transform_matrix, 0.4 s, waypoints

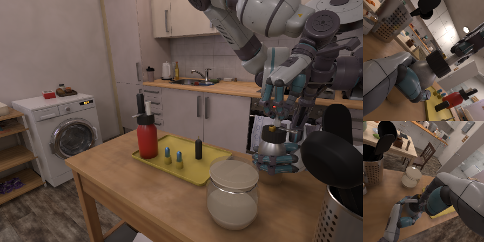R 533 -187 220, 1 1 -100, 62 -78 0, 2, tips 22 46 153, 30 64 154, 5 73 155. L 548 -236 82, -2 -100 -8, -100 2 1, 44, tips 22 -22 152, 30 -89 154, 6 -82 153. Base. Camera 1152 -271 409, -88 -33 -34, -34 94 -3
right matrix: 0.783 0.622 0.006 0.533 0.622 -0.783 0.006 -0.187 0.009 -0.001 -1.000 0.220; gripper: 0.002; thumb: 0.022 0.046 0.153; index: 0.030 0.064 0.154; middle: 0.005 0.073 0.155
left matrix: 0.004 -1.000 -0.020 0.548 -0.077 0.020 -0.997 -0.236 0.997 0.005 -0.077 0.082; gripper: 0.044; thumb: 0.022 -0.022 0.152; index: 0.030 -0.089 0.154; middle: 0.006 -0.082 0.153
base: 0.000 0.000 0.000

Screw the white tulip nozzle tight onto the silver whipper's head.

right matrix: 0.973 0.230 -0.002 0.536 0.230 -0.973 -0.006 -0.190 -0.003 0.006 -1.000 0.219; gripper: 0.000; thumb: 0.020 0.057 0.150; index: 0.029 0.061 0.153; middle: 0.006 0.069 0.153
left matrix: 0.000 -1.000 -0.019 0.549 -0.071 0.018 -0.997 -0.236 0.997 0.001 -0.071 0.079; gripper: 0.028; thumb: 0.020 -0.035 0.151; index: 0.030 -0.079 0.152
